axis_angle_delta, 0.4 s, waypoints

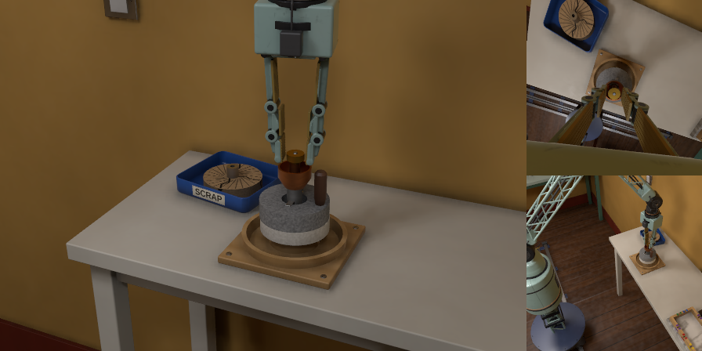R 800 -123 193, 0 0 -100, 22 -98 0, 38. Camera -193 -515 661, 82 37 -44, 41 -91 -1

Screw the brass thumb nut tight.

position: 0.0 0.0 0.7; rotation: -0.01 -0.01 -1.00 0.3; gripper: 6.9
